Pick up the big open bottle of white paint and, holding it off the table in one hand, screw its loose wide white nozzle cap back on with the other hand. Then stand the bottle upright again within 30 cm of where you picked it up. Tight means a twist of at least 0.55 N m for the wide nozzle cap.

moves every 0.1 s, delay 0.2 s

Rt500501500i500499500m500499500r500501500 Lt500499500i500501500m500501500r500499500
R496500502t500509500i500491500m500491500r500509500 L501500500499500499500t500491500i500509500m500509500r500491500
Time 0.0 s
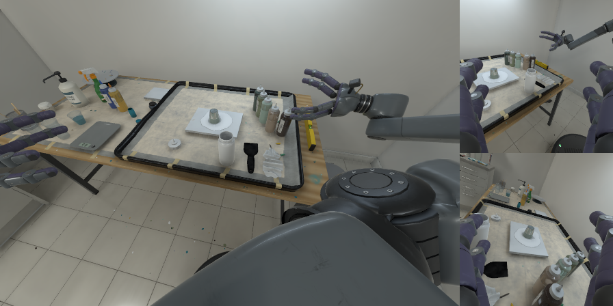C549 R568575392410507544538460584151t522413676i522587676m478587676r478413676e627514270 L400558315585507552552489416151t522588676i522412676m478412676r478588676e387614205

R489500506501501501500t500512500i500488500m500488500r500512500 L503501501498500499500t500488500i500512500m500512500r500488500
R477500510502501502500t500510500i500489500m500489500r500511500 L507503503495499498500t500489500i500511500m500511500r500489500
R466501514502501502500t500507499i500490499m500490499r500510499 L511504504492498496500t500493500i500511500m500511500r500489500
R457502516503502502500t500505500i500489500m500489500r500511500 L515506506488497494500t500495500i500511500m500511500r500489500
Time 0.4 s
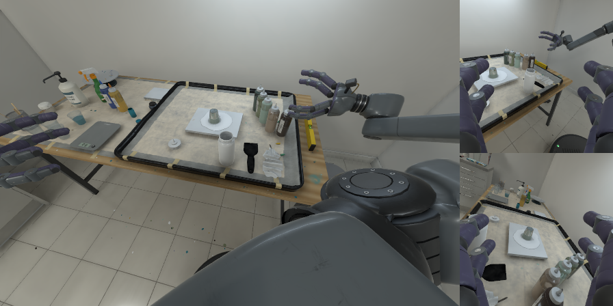C549 R565575394411506545539460583134t522423676i522577676m478577676r478423676e628515271 L401559316585507552553486416135t522577676i522423676m478423676r478577676e387614205

R450502517t500505500i500489500m500489500r500511500 L519508508485496492500t500495500i500504500m500504500r500496500
R445503515501502499500t500507500i500488500m500488500r500512500 L524509510482495490500t500494500i500504500m500504500r500496500
R441504512501503496500t500508500i500489500m500489500r500511500 L528511512479495488500t500499500i500501500m500501500r500499500
R438505508499503493500t500509500i500496500m500496500r500504500e503522517 L532514513476494486500t500496501i500515501m500515501r500485501
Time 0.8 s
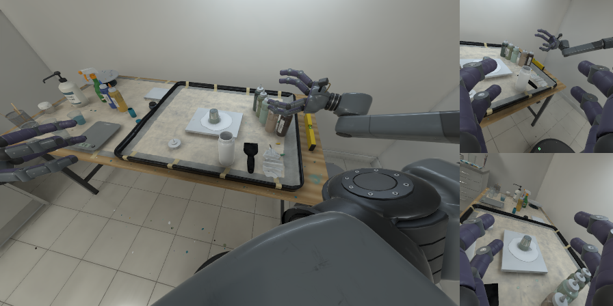C549 R545576401411502546541458581113t522431676i522563676m478563676r478437676e630522278 L409562319583509555554464424117t522569676i522433676m478433676r478567676e388614202

R436507504498503491500t500509500i500496500m500496500r500504500 L536516514473492484500t500499500i500503500m500503500r500497500
R443507501498503491500t500509500 L534515513475492485500t500497500i500503500m500503500r500497500
R457507498497502491500t500504500i500487499m500487499r500513499 L527513511480494488500t500498499i500495499m500495499r500505499
R466506498497502492500t500500499i500499500m500499500r500501500 L522511510484494489500
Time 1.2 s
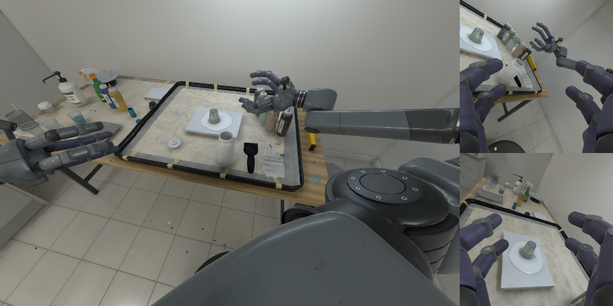C549 R518579405414511549540455580094t522442676i522555676m478555676r478445676e631532287 L424568325580514558548428451106t522566677i522440677m478440677r478560677e388614197

R468505498498502493500t500504500i500493500m500493500r500507500 L521510509485494490500
R469506496497501492500t500501500i500505500m500505500r500495500 L521510508485495490500
R471507495497501491500 L520510509485495489500
R472507496497501492500t500499500e494521519 L520511509485494490500
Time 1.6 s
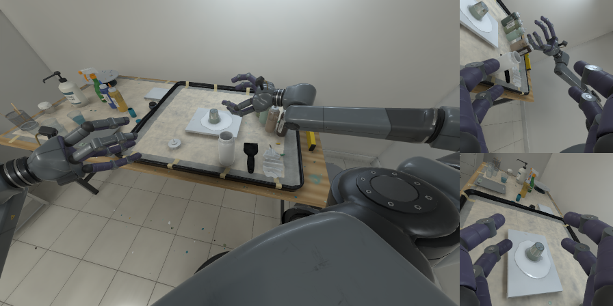C549 R502582404417523551536453581082t522447676i522548676m478548676r478452676e630541294 L434573329577516561538411476108t522564676i522437676m478437676r478563676e387613196

R469506495497501491500e490513526 L522512509484494490500
R462511493495501488500e485507535 L527516513480492485500
R454514490494501485500e477505546 L534521516475489481500
R451517489493501483500 L537525517472488479500
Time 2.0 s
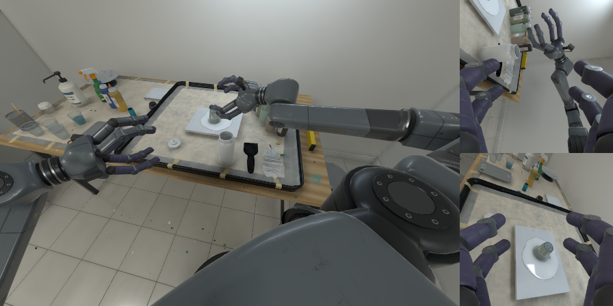C549 R489586402422537550531453583088t522446676i522553676m478553676r478447676e628549303 L444579334575519564523403503108t522564676i522437676m478437676r478563676e386612196

R452519490493501483500 L536526518472487478500
R454522490493500483500 L535527517473487478500e504506516
R455522490493500483500 L533528516474487479500e508509517
R455525492494500483500 L532530517475486478500e511511517
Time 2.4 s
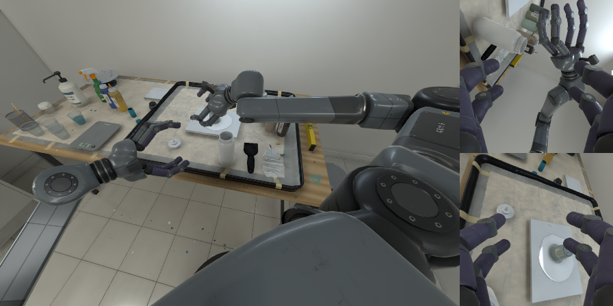C549 R468595398434560545520456587088t522446676i522553676m478553676r478447676e615551325 L460590342570524568487411544108t522564676i522437676m478437676r478563676e385611201

R456528494494500484500 L530531517475485478500e516514516
R460530497494500485500 L526532515477486479500e520517514
R465529499495500486500 L523531514479487480500
R470529500495500488500 L519529512482489482500
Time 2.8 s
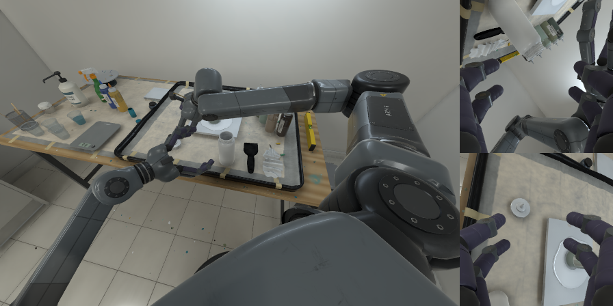C549 R449608395451579538509461592088t522446676i522553676m478553676r478447676e591551346 L474603349564528572450444566108t522564676i522437676m478437676r478563676e391617208

R475528501496500490500 L515526511484490485500
R481527503497500492500 L511524509486491487500
R486524505497500493500e470501506 L508520507488492488500
R491520505498500495500 L506517505491493491500
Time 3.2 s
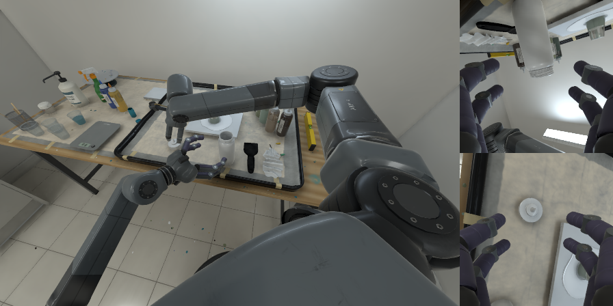C549 R437621395467589532503467594088t522446676i522553676m478553676r478447676e568552355 L481616355559532574429478567108t522564676i522437676m478437676r478563676e401624212

R493516504499500496500 L504513504493494493500
R496511503 L503508502495496495500
R498507502500500499500 L502505501497498497500
R500504501500500499500 L501503501
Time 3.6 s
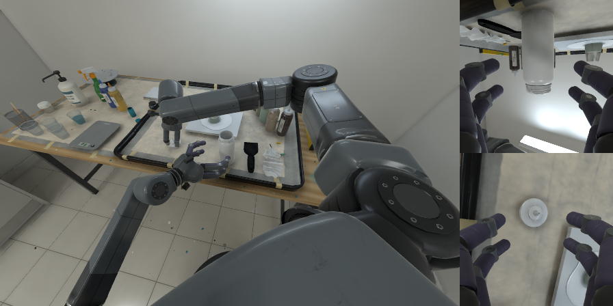C549 R433629397474592529500470595088t522446676i522553676m478553676r478447676e557552357 L484622357557534575421498561108t522564676i522437676m478437676r478563676e408628212

hold
hold
R496502503498500498500 L502501504
R492505507495500496500t500504500i500496500m500496500r500504500 L506504509t500493500i500504500m500505500r500496500
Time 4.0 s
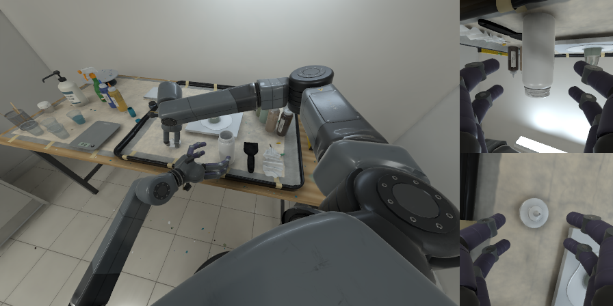C549 R433630397475592529500470595088t522446676i522553676m478553676r478447676e555553357 L484624357556534575420500560108t522564676i522437676m478437676r478563676e409629212

R488513512492500493500t500505500i500495500m500495500r500505500 L510508517i500511500m500511500r500489500
R486521514489500490500t500505500i500495500m500495500r500505500 L514510523i500505500m500505500r500495500
R487526511488500489500t500505500i500495500m500495500r500505500 L517511526t500499500i500505500m500505500r500495500
R492529507488500489500t500505500i500495500m500495500r500505500e451510492 L517511525i500503500m500503500r500496500
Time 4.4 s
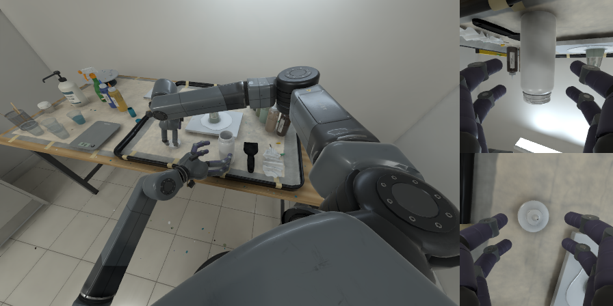C549 R429635401482596520498479598080t522450676i522550676m478550676r478450676e546553358 L487626363556534575420500560095t522557676i522443676m478444676r478557676e412629216

R496526503490500490500t500502500e457509490 L515509521t500499500
R498520502492500493500t500508499i500488499m500488499r500512499 L513508516t500497500i500505500m500505500r500495500
R500515500496500496500t500505500i500495500m500495500r500505500 L509506511t500496500i500505500m500505500r500495500
R500508500t500505500i500495500m500495500r500505500 L505502507t500495500i500505500m500505500r500495500
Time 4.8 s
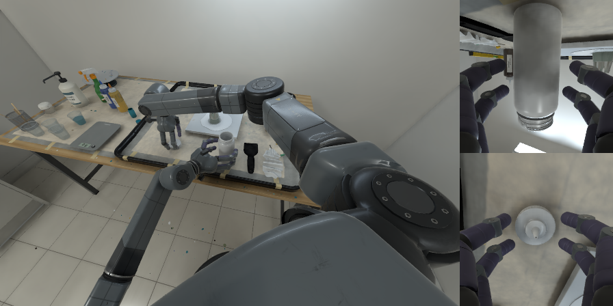C549 R427648403498600502496498600070t522455676i522544676m478544676r478456676e525559355 L495632373557534575420500560091t522557676i522446676m478447676r478553676e418630226

R501503500t500504501i500496501m500496501r500504501 L502501503t500495500i500505500m500505500r500495500
Rt500504500 Lt500495500i500505500m500505500r500495500
Rt500505500i500495500m500495500r500505500 Lt500495500i500505500m500505500r500495500
Rt500500499i500500499m500495500r500505500 Lt500495500i500505500m500505500r500495500
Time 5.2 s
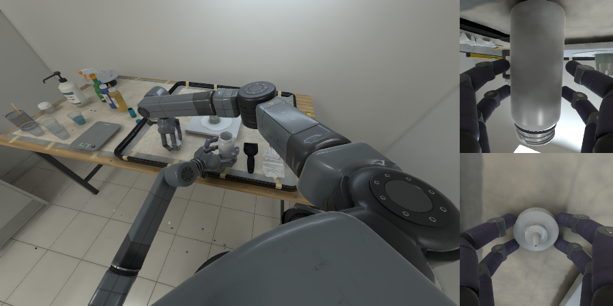C549 R427651403500600500496500600056t522462676i522537676m478537676r478463676e520561353 L497633376556534575420500560079t522551676i522453676m478453676r478547676e421630229

Rt500499500m500499500r500501500 Lt500495500i500501500m500505500r500495500
Rt500509498i500487497m500489497r500511497 Lt500495500i500499500m500505500r500499500
R500500500t500518496i500475494m500477493r500523493 Lt500497500i500505500r500495500
Rt500523493i500468490m500469489r500532489 Lt500489498i500519497m500517497r500483497
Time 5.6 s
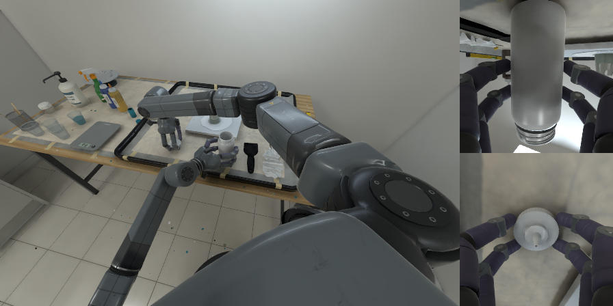C549 R427651403500600500496500600055t522462676i522537675m478534676r478466676e520561353 L497633376556534575420500560071t522545676i522455676m478457676r478543676e421630229

Lt500481496i500530493m500529493r500471493
R500497500500497500500 Lt500478495i500533491m500532491r500468491
R500494500500493500500i500469490 L500499499i500531492
R500489500501487501500r500529490 L500497499
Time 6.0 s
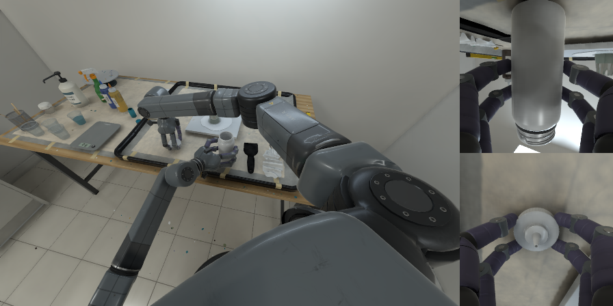C549 R427651403500600500495500600050t522465675i522535675m478532675r478468675e520561353 L497633376556534575420500560065t522543676i522458675m478460676r478541676e421630229

R501484499502480501500 L500495500m500529492
R503477498504473502500e519486506 L500493500
R504472497507466504500e526483509 L500491500
R507466497509459504500e534482508 L500490499
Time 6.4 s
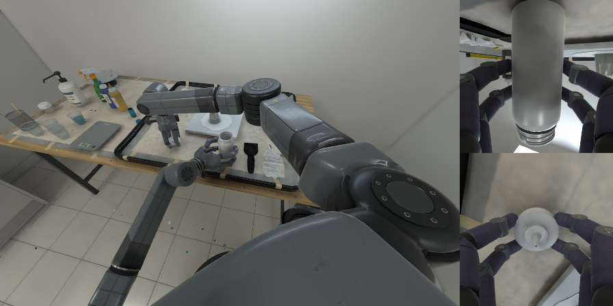C549 R427645403498600502471497596050t522465675i522535675m478532675r478468675e523560354 L497632376556535575420500560064t522542675i522459675m478461675r478540675e421630229

R509462495511454502500e536482506 L500488499
R512456495512452500500e538480504 L500487500
R516454493513451498500e538481502 L499488500
R521451493514451496500e539481500 L498488502
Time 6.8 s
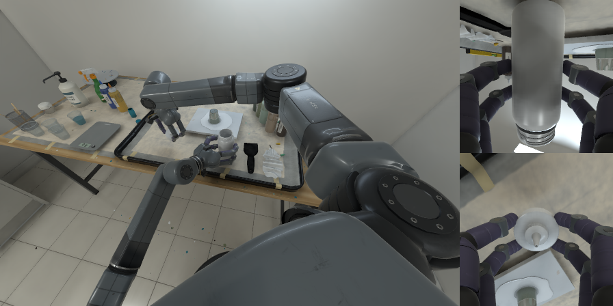C549 R431627402487598515414481548050t522465675i522535675m478532675r478468675e541549358 L497628376556534575420500560064t522542675i522459675m478461675r478540675e420630230

R526451492514452494500e540479497 L498487503
R530455491512453492500 L498489504
R534460490511454489500 L496491505
R536464490510455488500 L495492507
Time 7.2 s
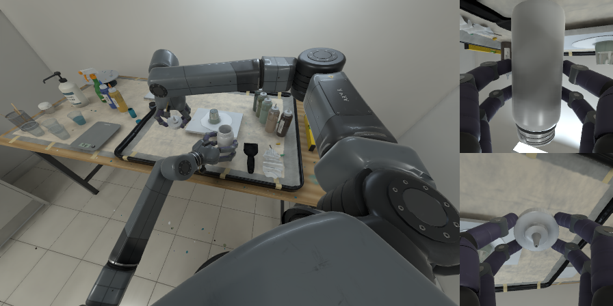C549 R440608399481595523403485482050t522465675i522535675m478532675r478468675e555542357 L496623377556534575420500560064t522542675i522459675m478461675r478540675e420629232

R538469489508456486500e534488490 L495494507
R541475489506458485500e532490489 L496495506
R542480489505458485500e529494489 L496497506
R541486490503458485500e527498489 L496498506
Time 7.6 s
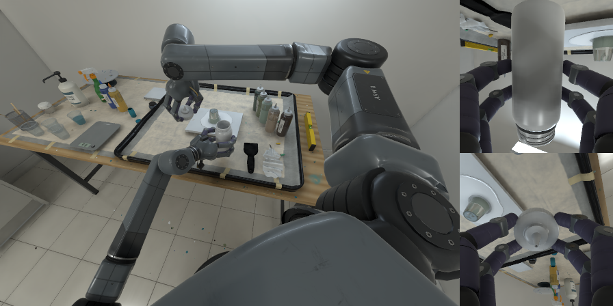C549 R456593394481595525436508423050t522465675i522535675m478532675r478468675e572537353 L494621380556534575420500560064t522542675i522459675m478461675r478540675e420628235

R539491491501458485500e522499490 L496498505
R536496491499458486500e519501491 L496499504
R532500493498458487500e514502493 L497499503
R529504494497457488500e510504495 L498498502
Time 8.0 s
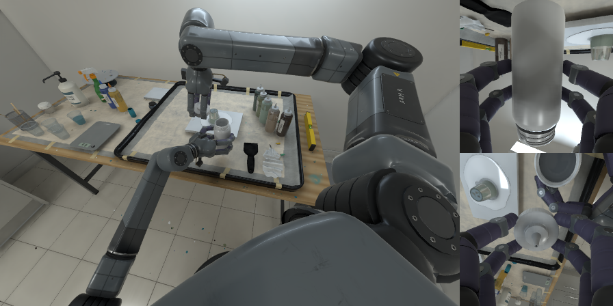C549 R474588389488597519499519402050t522465675i522535675m478532675r478468675e585536348 L493620383556534575420500560064t522542675i522459675m478461675r478540675e419627237

R526507495495456489500e508503496 L499499501
R522509496494456490500 L499499501
R518508497494462493500 L499499500
R513508497495469495500
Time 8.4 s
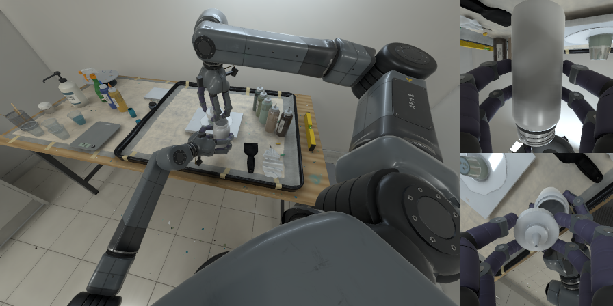C549 R487590386495600508562509422050t522465675i522535675m478532675r478468675e591538344 L492620384556534575420500560064t522542675i522459675m478461675r478540675e419627238

R509506498497478497500
R505503498498487498500
R502501499499494499500
hold
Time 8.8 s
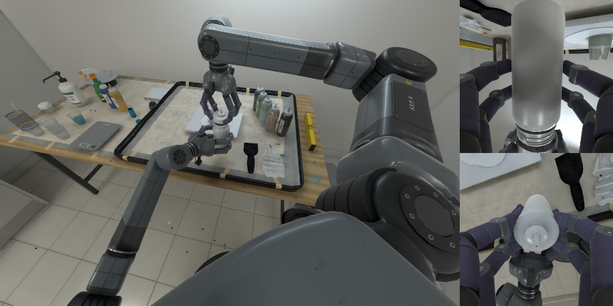C549 R492593385500600500589500455050t522465675i522535675m478532675r478468675e592540344 L492620384556534575420500560064t522542675i522459675m478461675r478540675e419627238

R500500499
hold
hold
hold
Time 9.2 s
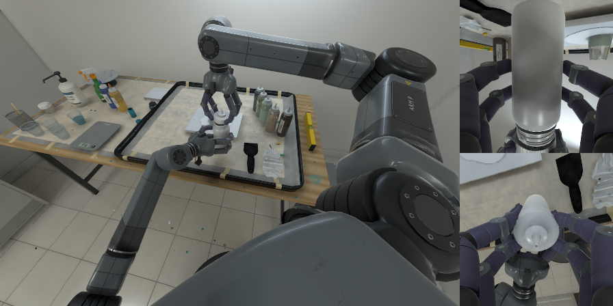C549 R492594385500600500591500458050t522465675i522535675m478532675r478468675e592540344 L492620384556534575420500560064t522542675i522459675m478461675r478540675e419627238

R499500499
R497500498
R496500497
R497502497m501472491r501529490
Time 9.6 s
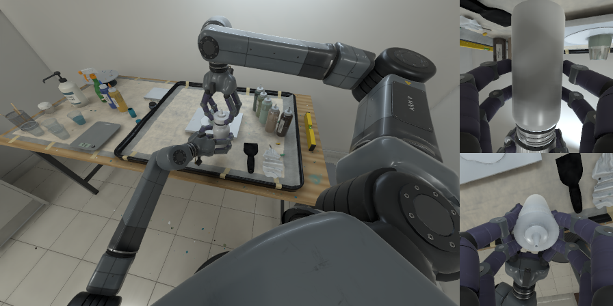C549 R492594385500600500591500457050t522465675i522535675m478532675r478468675e592540344 L492620384556534575420500560064t522542675i522459675m478461675r478540675e419627238

R499504498
R500505499
R500505500
R500504500
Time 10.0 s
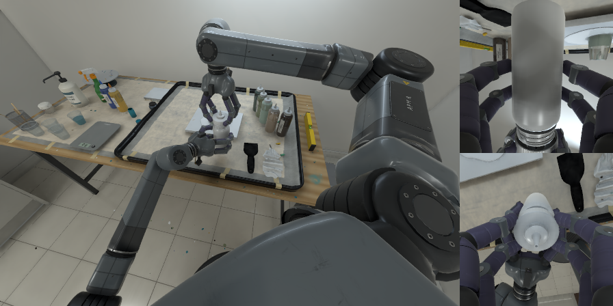C549 R491595384500600500591500458050t522465675i522535675m478532675r478468675e592540344 L492620384556534575420500560064t522542675i522459675m478461675r478540675e419627238

R500504500
R500505499
R500505499
hold
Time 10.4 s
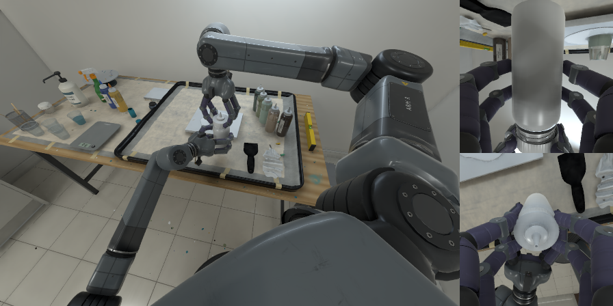C549 R491598384500600500591500458050t522465675i522535675m478532675r478468675e592541344 L492620384556534575420500560064t522542675i522459675m478461675r478540675e419627238

hold
hold
R500501500500521501500e501498499
R500502500501541500500
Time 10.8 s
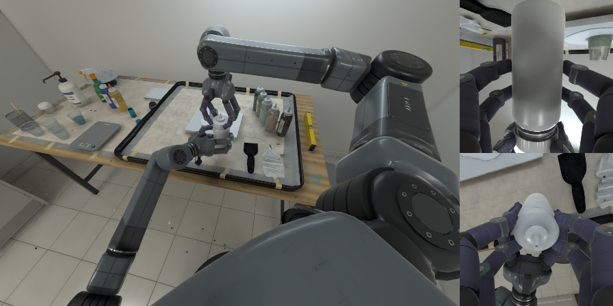C549 R491598384500600500591499458050t523466675i522535675m478532675r478468675e592541344 L492621384556535575420500560064t522542675i522459675m478461675r478541676e419627238

R500501500501548500500
R500501500500549500500e501497499
R500501500500549500500
R500501499500548500500i501468490m501472491r501529491
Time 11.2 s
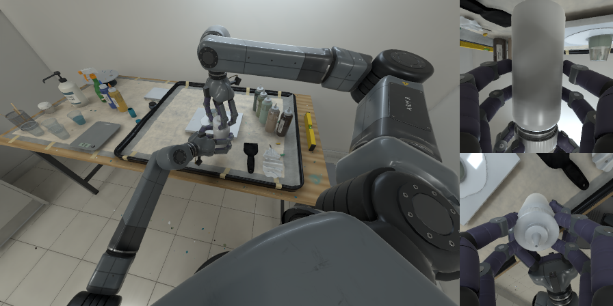C549 R491599384500600500552500414050t523466675i522535675m478532675r478468675e592540344 L492621384556535575420500560064t522542675i522459675m478461675r478541676e419627238

R501501499500548500500
R501502499500549500500e501497499
R501502499500549500500i501468489m501472491r501529490
R500501499500548500500
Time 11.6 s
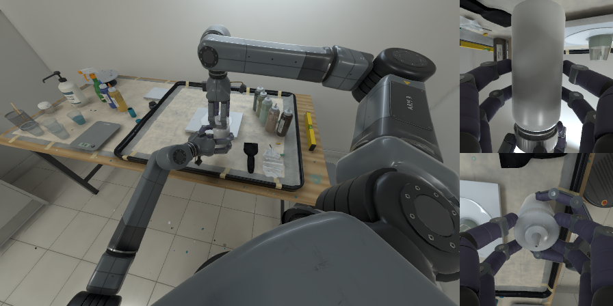C549 R491598384500600500480500402050t523466675i522534675m478532675r478468675e592540344 L492620384556535575420500560064t522542675i522459675m478461675r478540675e419627238

R500502499499548500500
R500502499499549500500
R500502498500549500500i501468489m501472491r501529490e499497500
R500501498500548500500i501468489m501472491r501529490
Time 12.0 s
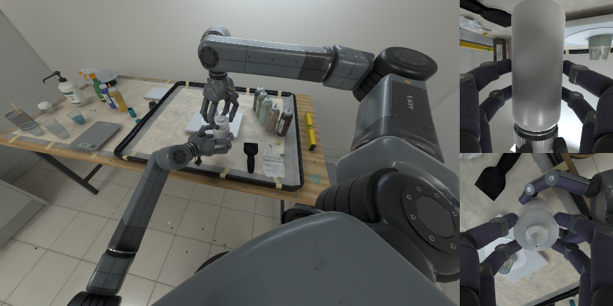C549 R491599384499600500419500442050t523466675i522534675m478532675r478468675e592539344 L492620384556534575420500560064t522542675i522459675m478461675r478540675e419627238

R500501498499548500500i501468489m501472491r501529490
R500502498499548500500i501468489m501472491r501529490
R500502498499548500500i501468489m501472491r501529490e500499500
R500502498499549500500i501468489m501472491r501529490
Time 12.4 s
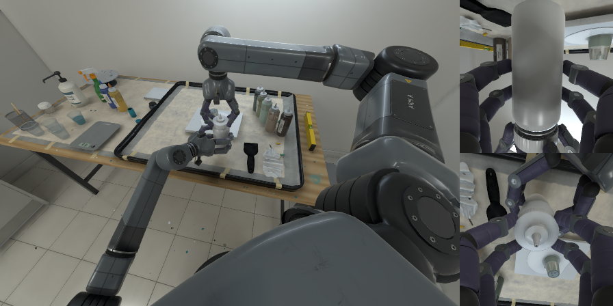C549 R491599384500600500401500512050t523466675i522534675m478532675r478468675e592539344 L492620384556534575420500560064t522542675i522459675m478461675r478540675e419627238

R500502498500549501500i501468489m501472491r501529490
R499502498500544501500i501468489m501472491r501529490e501498499
R499501499499532500500i501468489m501472491r501529490
R499501499499521500500i501468489m501472491r501529490
